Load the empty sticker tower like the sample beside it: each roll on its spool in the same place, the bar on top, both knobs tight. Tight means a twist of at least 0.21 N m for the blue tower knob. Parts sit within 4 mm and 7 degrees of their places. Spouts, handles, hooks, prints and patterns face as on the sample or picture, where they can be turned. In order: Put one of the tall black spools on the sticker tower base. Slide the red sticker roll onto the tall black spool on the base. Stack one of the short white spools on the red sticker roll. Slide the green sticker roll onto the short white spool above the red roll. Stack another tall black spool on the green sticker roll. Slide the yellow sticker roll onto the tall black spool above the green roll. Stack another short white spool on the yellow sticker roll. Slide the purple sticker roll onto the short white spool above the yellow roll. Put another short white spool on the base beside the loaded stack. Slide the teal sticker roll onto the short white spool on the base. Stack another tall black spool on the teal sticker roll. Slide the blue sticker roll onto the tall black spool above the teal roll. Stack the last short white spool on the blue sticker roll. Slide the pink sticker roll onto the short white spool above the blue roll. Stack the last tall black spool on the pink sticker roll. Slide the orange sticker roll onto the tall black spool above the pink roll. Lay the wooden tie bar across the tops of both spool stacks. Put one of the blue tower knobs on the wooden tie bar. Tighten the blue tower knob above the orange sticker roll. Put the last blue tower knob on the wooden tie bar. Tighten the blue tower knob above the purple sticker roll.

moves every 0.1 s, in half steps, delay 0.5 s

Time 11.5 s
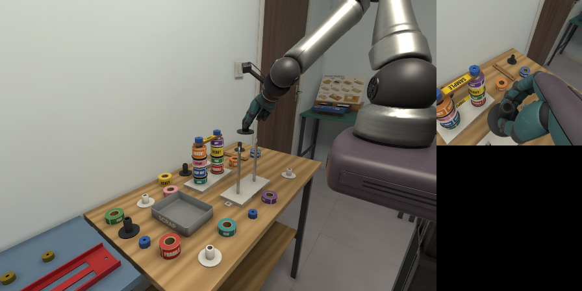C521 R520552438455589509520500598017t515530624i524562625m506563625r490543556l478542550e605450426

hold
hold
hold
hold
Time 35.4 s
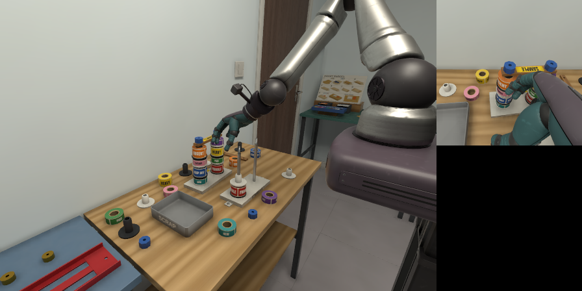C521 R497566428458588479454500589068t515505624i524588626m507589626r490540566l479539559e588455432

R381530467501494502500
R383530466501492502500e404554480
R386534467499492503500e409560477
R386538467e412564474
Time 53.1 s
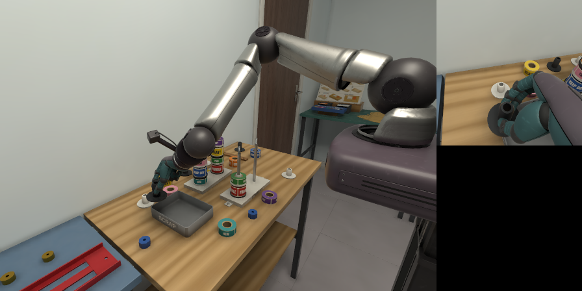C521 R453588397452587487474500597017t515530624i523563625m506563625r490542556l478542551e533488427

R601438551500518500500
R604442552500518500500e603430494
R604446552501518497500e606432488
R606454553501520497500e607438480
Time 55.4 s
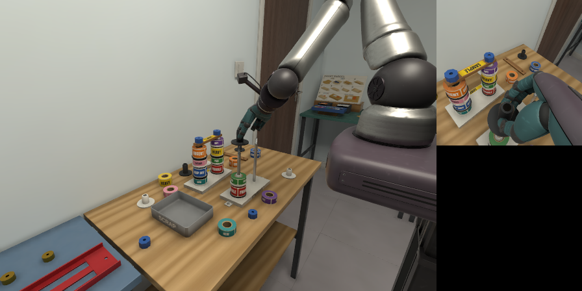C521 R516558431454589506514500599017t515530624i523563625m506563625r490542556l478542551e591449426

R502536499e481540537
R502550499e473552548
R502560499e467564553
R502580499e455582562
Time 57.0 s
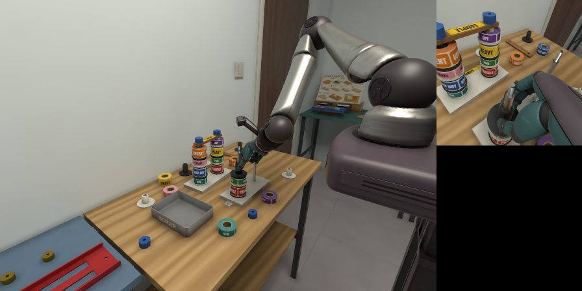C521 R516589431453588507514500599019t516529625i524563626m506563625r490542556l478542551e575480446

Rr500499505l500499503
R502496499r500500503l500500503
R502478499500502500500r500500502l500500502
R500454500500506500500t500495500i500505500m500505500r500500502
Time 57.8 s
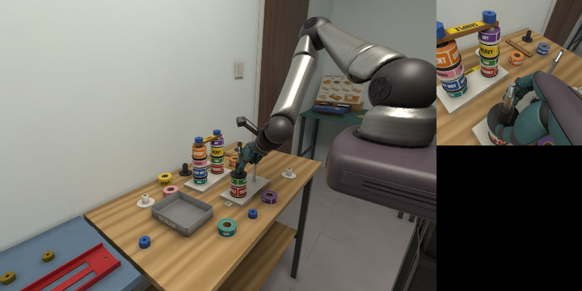C521 R516589431454588507515500599038t515520625i524573625m506573625r490541563l478540557e575480446

R412410521500520500500r500499501e476454463
R392430527498520501500
R379454531498520501500
R374472534501520502500
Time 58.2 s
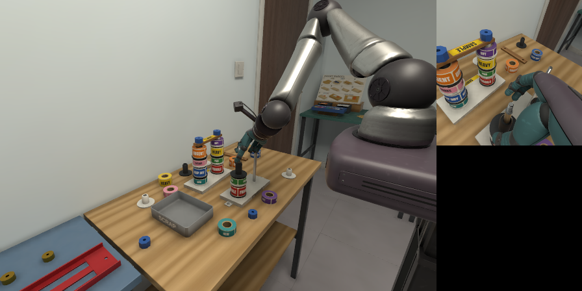C521 R514576432454588510522500598065t515507625i524587626m507587625r490541565l479540559e578470442

R371488533501520502500e401550500
R371498533501522502500e397560497
R371508533501522502500e394568492
R374520534503520501500e391574482
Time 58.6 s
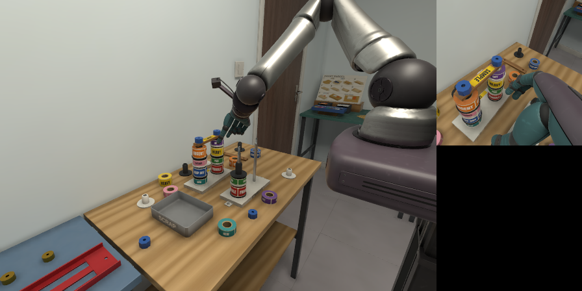C521 R499561436455588516534500594068t515505625i524588625m507588625r490540566l479539559e575461435

R382540532503520501500e393586477
R391562529502520504500
R409586525502522504500
R429606519502520504500
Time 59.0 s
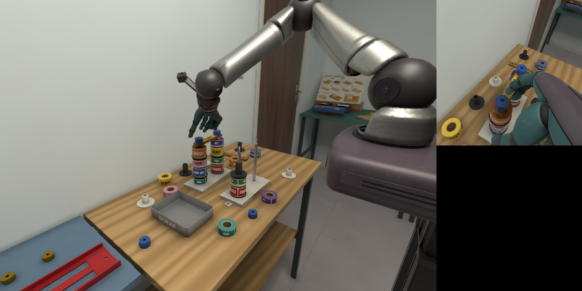C521 R475559442457588521545501589068t515505625i524588625m507588625r490540566l479539559e559468434

R453622513503520501500
R472628508501520502500
R488622504501520502500
R498608501502516504500
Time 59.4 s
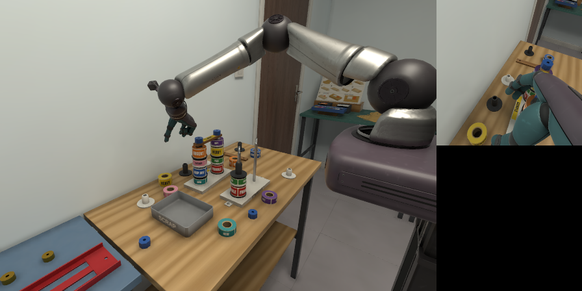C521 R454567448460588527556500583068t515505625i524588625m507588625r490540566l479539559e540482430

R503586501504512503500
R503562501501510502500
R503534501
hold
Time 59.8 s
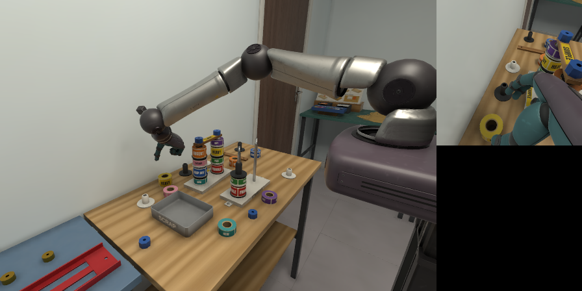C521 R446588450464587532566500575068t515505625i524588625m507588625r490540566l479539559e526501424

hold
hold
hold
hold
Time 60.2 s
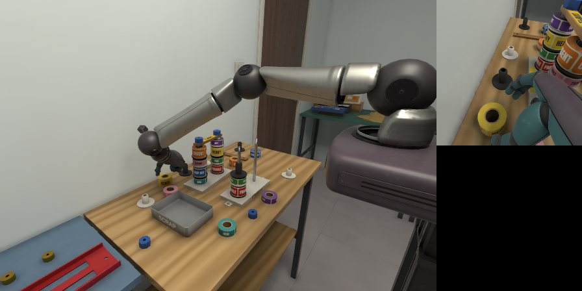C521 R445603451466587536572500569068t515505625i524588625m507588625r490540566l479539559e521514419

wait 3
R493514513
R485530523t500504500i500495500m500495500
R481548528502500499500
R484550522503500501500t500504500i500495500m500495500
R491542514t500504500i500495500m500495500
R497528508i500495500m500495500
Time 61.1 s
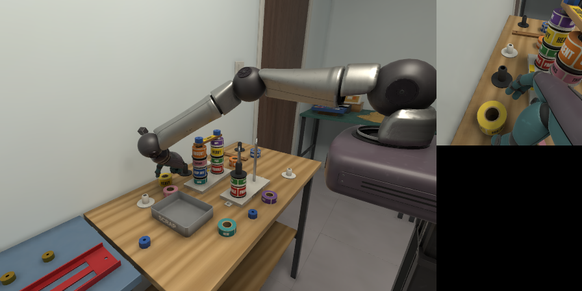C521 R445604451466587536572500569068t515505625i524588625m507588625r490540566l479539559e521516418

R502514504t500504500i500495500m500495500
Rt500504500i500495500m500495500
Rt500499500i500498500m499500500
Rt500505500i499498500m500498500r500500499
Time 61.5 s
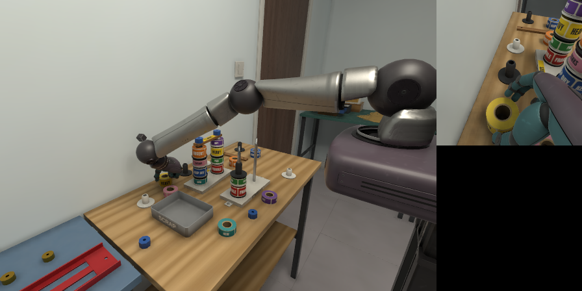C521 R442612455466587536572500569059t515509625i524583625m506583625r490540566l479539559e518524414

Rt500512499i499496499m500496499r500500497l500500498
R503496501t501516498i499494499m500493498
R503478501500496500500r500500497l501500497
R503454501500494500500t501515498i499492499m500492498r500500497
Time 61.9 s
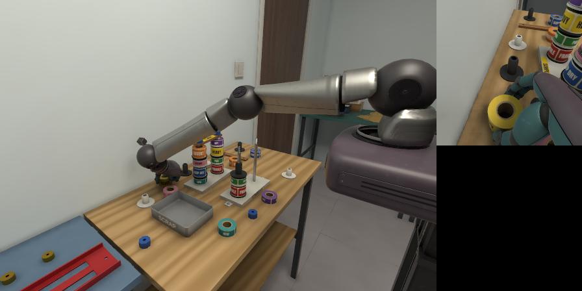C521 R441615456465586537572500569052t515511625i524578626m506578625r490540566l479539559e518528412

R503420501500488500500r500500497l501501498
R504398500500486500500r500500497l500500498
R505378502500482500500
R505368502500480500500i500492499r500501497l500500498
R509362500499480498500e546400541
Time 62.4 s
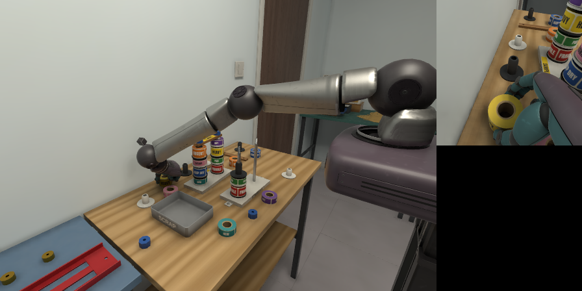C521 R441614455465586536572500569049t515513624i524578625m506577625r490540563l479540557e518528412

R519362497499480498500e551398537
R534368491499480498500t500515498r500501498l500501498e564396537
R552376487500480500500
R576394476498480501500
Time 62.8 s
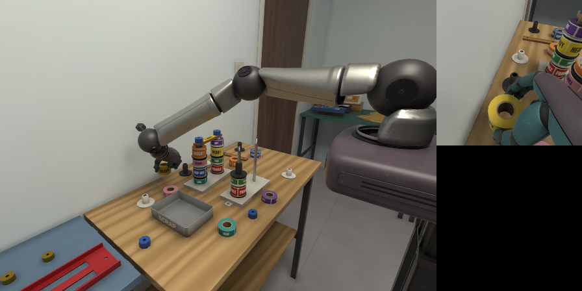C521 R441598456463586534566500575049t515513624i523578625m506577625r490540560l479540554e521513419

R598412472498480501500t501515498r499502499l500501499
R615438465500478500500
R625462462499478498500
R630482460499480498500e604430514
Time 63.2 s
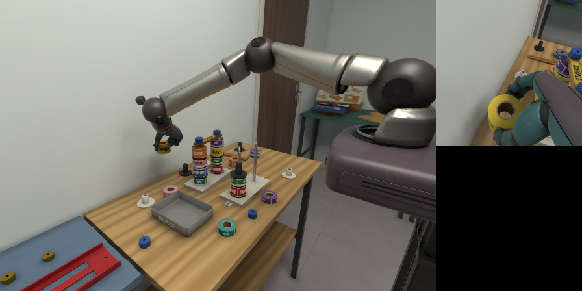C521 R444574455459587529556499583049t515513624i524577625m506577625r490541557l478540552e530494426

R632494459499480498500e602440510
R634502458500480500500e601446504
R632504459500480500500e599448496
R634508458499480498500e598452490
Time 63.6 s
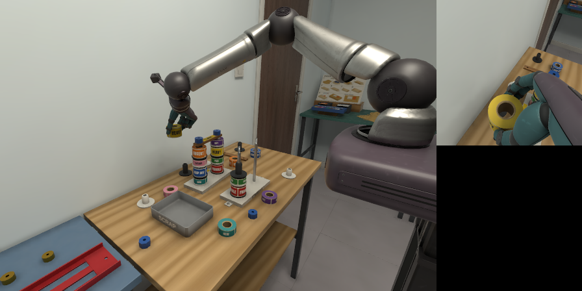C521 R459558450456587523546500589049t515513624i524577625m506577625r490543556l478542551e547475432

R630508460499480498500e595454484
R622510461497482499500e590462483
R606510465497484499500e578470482
R585510472499486498500
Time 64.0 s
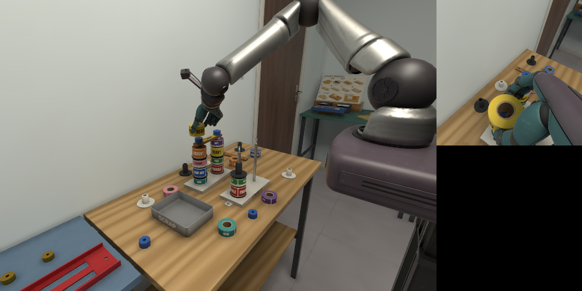C521 R481556443453587517534499594049t515513624i524577625m506577625r489543556l478542550e565463433

R561508479500490500500
R535506489500494500500
R515502494
Rt502515498i499492499
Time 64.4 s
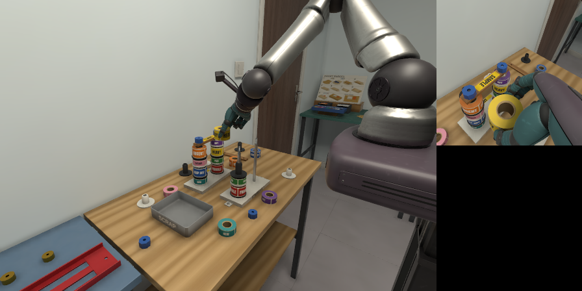C521 R504557436452587512522499597049t515513624i524577625m506577625r489543556l478542550e582455431

hold
hold
R503518501501500502500
R503538501501498502500
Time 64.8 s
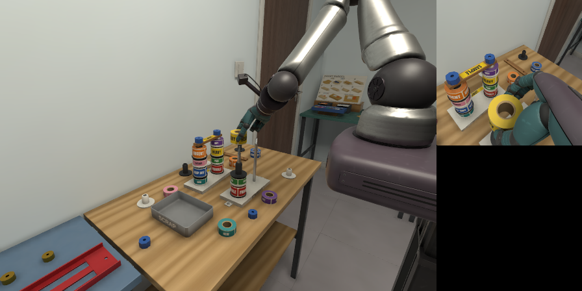C521 R516559432451587508516500599049t515513624i524577625m506577625r489543556l478542550e591452429

R503560501
R502568499e464574557
R502574499
R502574499501500502500
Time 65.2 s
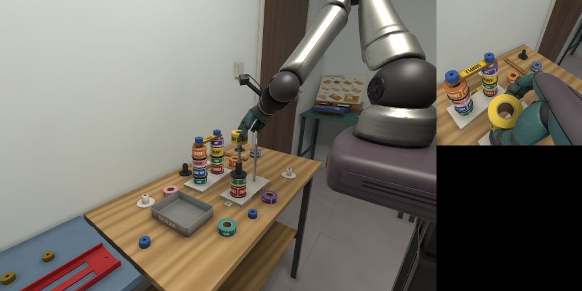C521 R516559431452587507515500599049t515513624i524577625m506577625r489543556l478542550e592452429

R501566497
R504558498
R504552498
R504548498
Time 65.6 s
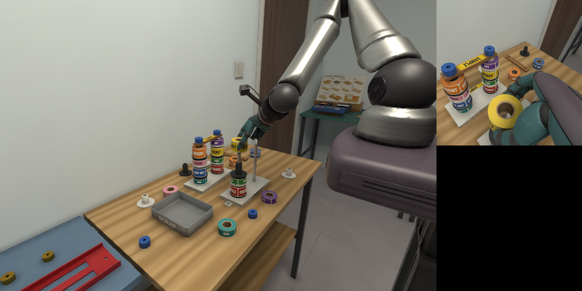C521 R516568432451587507514500599049t515513624i524577625m506577625r489543556l478542550e587460436

R502540499
R502530499t501511499i499494499m500494499e491536514
R501518497t500504500i500498500m500498500
R501510497t500499500i500501500m500501500
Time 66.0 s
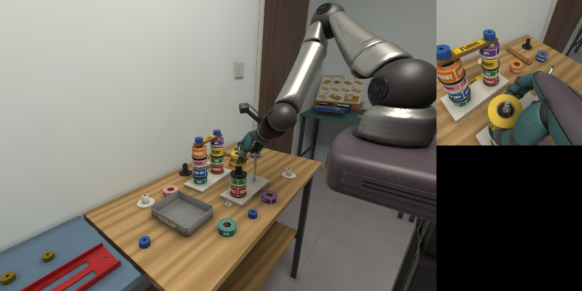C521 R516580432450586507514500599049t515513624i524577625m506577625r489543556l478542550e581473444

Rt500497500i500503500m500503500
Rt500495500i500505500m500505500
Rt500492500i500510500m500510500r500498504l501498504
Rt500495500i500508500m500508500r500499504l500499503
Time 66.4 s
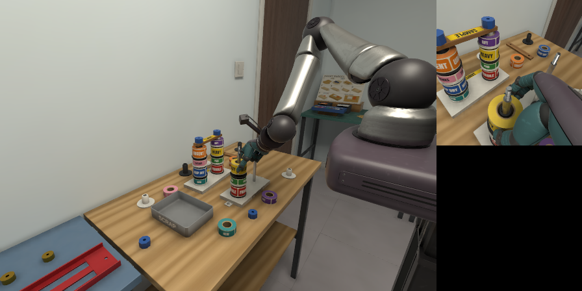C521 R516588432450586508514499599049t516513624i524577625m506577625r489543556l478542550e577481447

Rt500498500r500498507l501498505
Rr500500504
Rr500500503l500500502
R502500499r500500502l500500502
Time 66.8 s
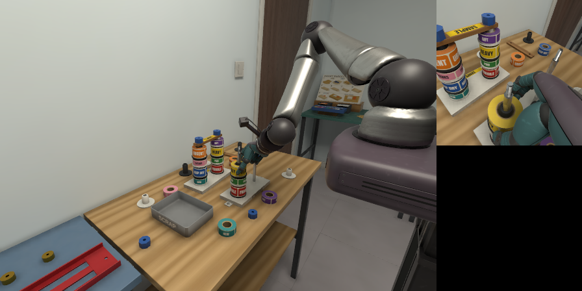C521 R516589432450586508514499599056t515509624i524581625m506580625r489543556l478542550e577483448

Rr500500502
Rr500500502l501500502
hold
Rr500499501l501500501
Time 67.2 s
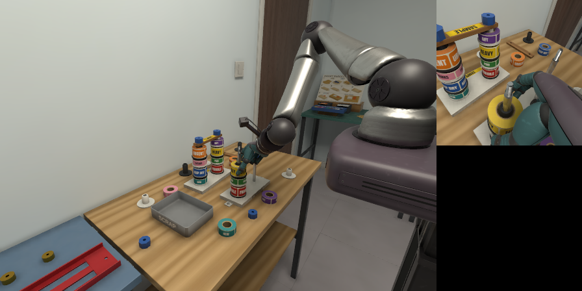C521 R516589432450586508514499599069t515505624i524588625m506588625r490541562l478539556e577483448

hold
Rr500499501
R510494497l500500501
R528486497500498500500
R553480502
R579478513500496500500
R597486531500494500500t500512500i500488500m500488500e608456487
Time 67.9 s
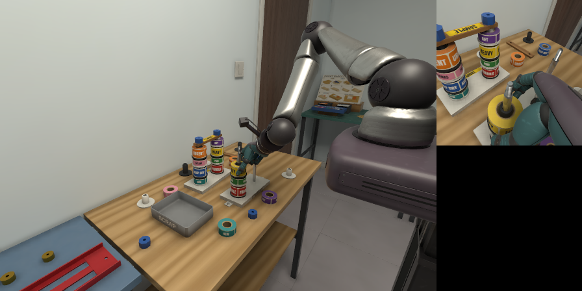C521 R516589432450586508514499599069t515505624i524588625m506588625r490540566l479539559e577483448

R608498548500492500500e628460481
R610512560500492500500t500511500i499488500m500488500e634470476
R608522565498492501500t500503500m500495500e628478469
R605528572500492500500t500502500i500497500m500497500e619486465
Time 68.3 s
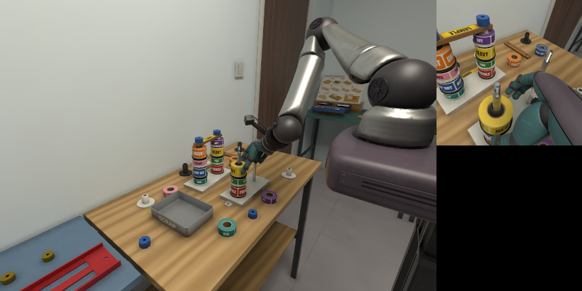C521 R522587432450587507513499599069t515505625i524588625m506588625r490540566l479539560e580481447

R601532574500492500500t500503500e610494465
R600534575500494500500t500501500i500499500m500499500e603502464
R598534575500494500500t500506499i500496499m500496499r500500498l500500499e598510463
R599536577500494500500t500502500i499500500m499500500r500501500l501500500e595518462
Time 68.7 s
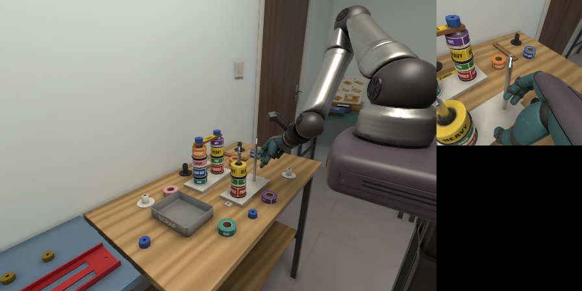C521 R540587440450586505509500600043t515517625i524575625m506575625r490540566l479539560e601474444

R599538577500492500500i500501500m500501500e592526461
R594536573499492498500r500500501e586534462
R584534567e579540466
R568530553500496500500e566540470
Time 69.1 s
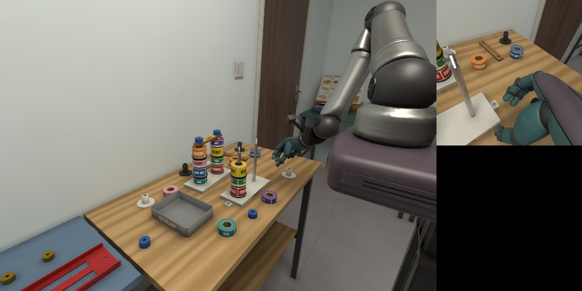C521 R557593454450586502504500600039t515519625i524573625m506573625r490540566l479539560e621472438

R550528539502496499500e550538479
R530520523e531528486
R514510511e515516494
Re503506501
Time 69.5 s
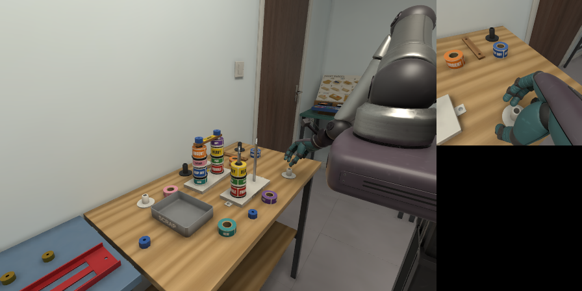C521 R574600467450586499500501600037t515521625i524573625m506573625r490540566l479539560e637476432

R500500500500500500500
hold
hold
hold
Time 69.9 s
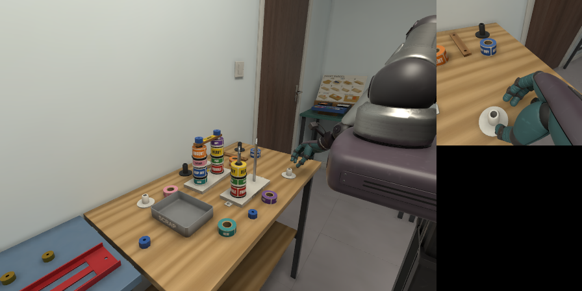C521 R583604474450587498497500600038t515521625i524573625m506573625r490540566l479539560e647483427

hold
hold
R496498497
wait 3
R484514499
R470528500t500506500i500496500m500495500
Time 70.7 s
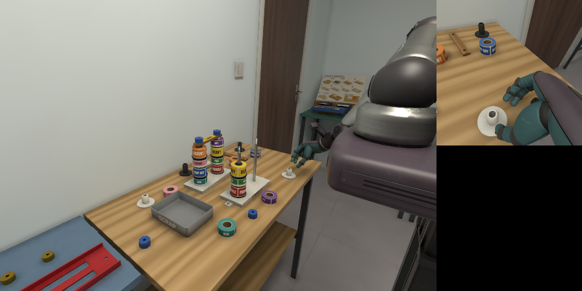C521 R583605474450587498497500600038t515521625i524573625m506573625r490540566l479539560e648484427

R465544498
R470548498t500506500i500496500m500495500
R481540498t500505500i500496500m500495500
R490528498t500505500i500496500m500495500
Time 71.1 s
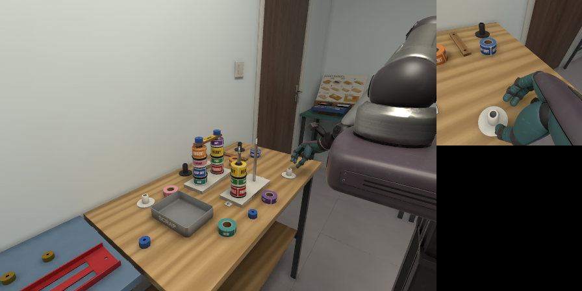C521 R582605474450587498497500600038t515521625i524573625m506573625r490540566l479539560e647484427

R496514497t499505500i500496500m500495500
R499506498t499505500i500496500m500495500
Rt500499500i500495500m500501500
Rt500505498i500499499m500498499r500500499
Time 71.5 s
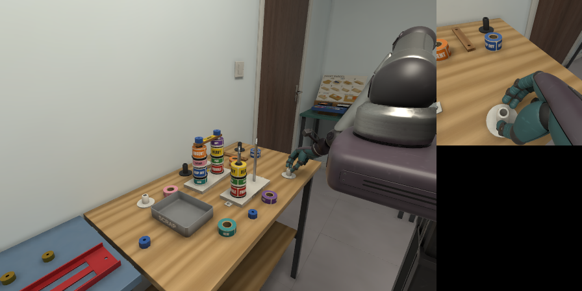C521 R577612474450587498497500600026t515527625i524569625m506568625r490540566l479539560e643489433

Rt501510497i499498499m500496498r500500498l500500498
Rt501512497i499498499r500500497
Ri499496499r500500497l500500497
R498488496m500495498r500500497
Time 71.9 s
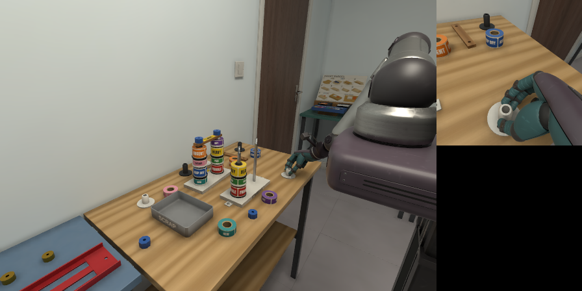C521 R576615474450587498497500600019t515530625i524564626m506563626r490540566l479539560e642493435

R495468496r500500497l501500498
R486444487502498499500r500500497l501501498
R472422472
R456410458502496499500r500501497l500500498
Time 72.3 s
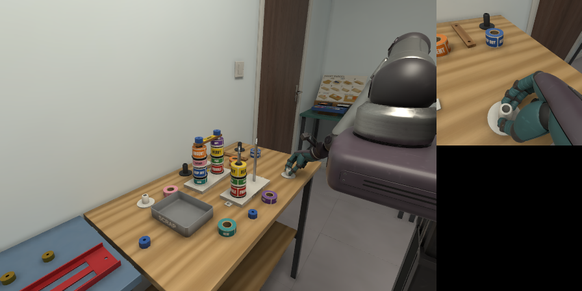C521 R576615474450587498497500600018t516531624i524565625m507564625r490540564l479539558e642493435

R443404446
R434404438499496498500t500510497i499495499r500501497l500500498
R430406430499496498500t500511497m499494498l500501498
R426408428499496498500t500513496i499494498r500501498
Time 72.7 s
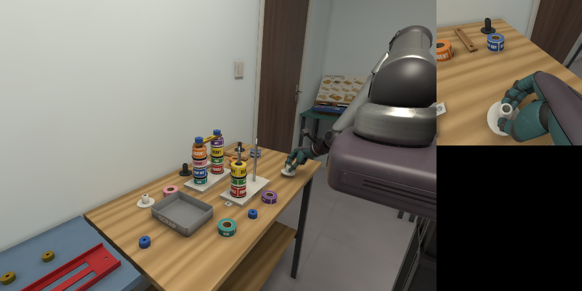C521 R575609473450587499497500600018t516531624i524565625m507564625r490540561l479540555e641488434

R426410428499496498500l500501499
R425412429499496498500r499501499l500501499
R425414429m500493498r499502499
R420416429502496499500
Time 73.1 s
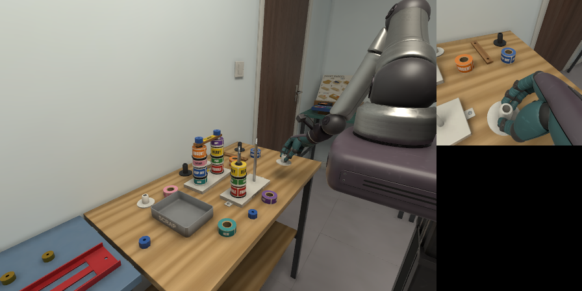C521 R565592464451587498495500600018t516532624i523565625m507564625r490541558l479540553e632472432

R417420431502496499500
R409428433499496498500
R402436436499496498500
R398452443499496498500
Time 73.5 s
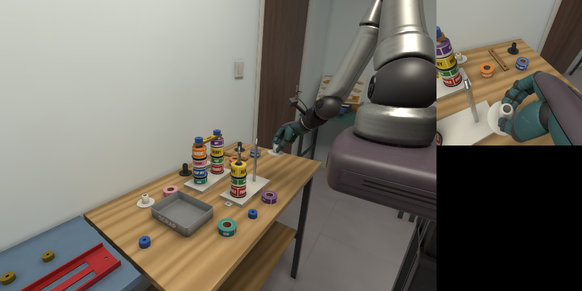C521 R552577451452588497493500600017t515532624i523564625m506564625r490542556l478542551e617454426

R400472455500496500500
R412490469500496500500
R430502482e456512516
R455506492
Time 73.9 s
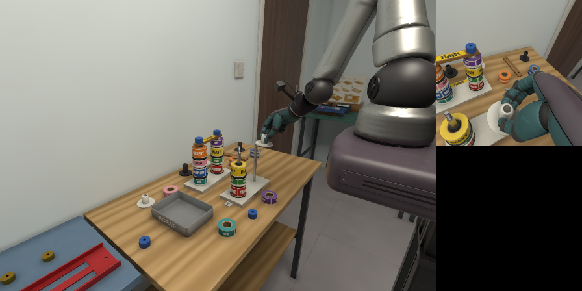C521 R537563439454588496491500600017t515532624i523564625m506564626r490543556l478542551e600439412

R478504498
hold
R502500499
hold
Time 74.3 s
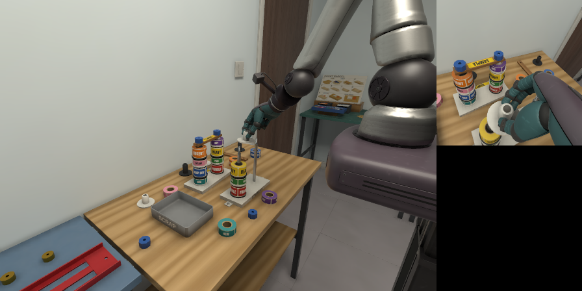C521 R520558432454589495489500599017t515532624i523564625m506564626r490543556l478542551e586434402

hold
R502506499502500495500
R502514499504500491500
R502528499504500491500
R502538499
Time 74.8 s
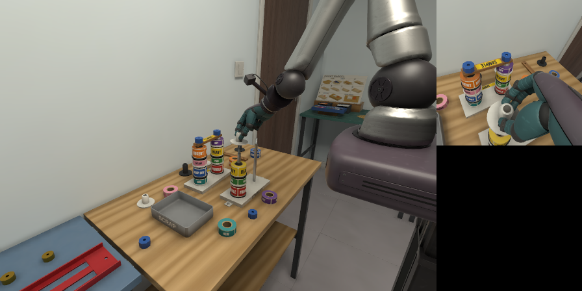C521 R516559431454589495488500599017t515532624i523564625m506564626r490543556l478542551e583435405

R503550501
R502558499
R502560499
R502554499t502512497m500492497
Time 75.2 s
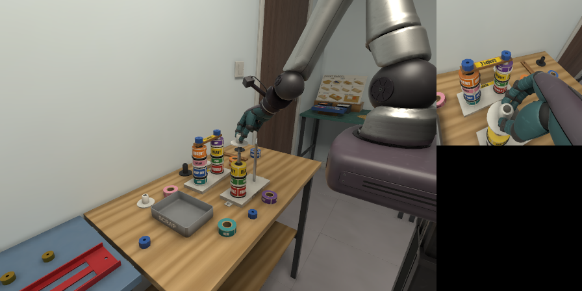C521 R516561431457590496488499599017t515532624i523564625m506564626r490543556l478542551e581436405

R502542499
R504530498t501509497i500496499m500494497
R504518498t500503499i500499500m500499499
R502510499t499499500i500501500m500502500
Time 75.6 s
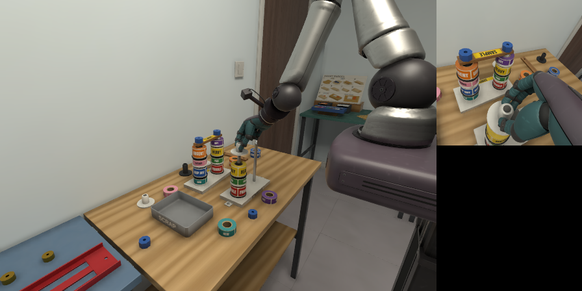C521 R516570431459591497488498599017t515532624i523564625m506564626r490543556l478542551e576442415

Rt499497500i500503500m500504500
Rt499496500i500505500m500505500
Rt500490500i500510500m500509500r500498504l500498504
Rt500492500i500506500m500507500r500499504l500499503
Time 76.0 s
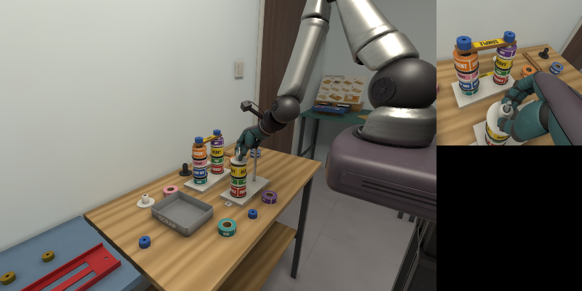C521 R516577431458591497488498599017t516531624i524564625m506563625r490543556l478542551e571451425

Ri500502500m500504500r500498507l501498505
Rr500499504l501500503
Rr500500503l500500503
R504500500r500500502l500500502
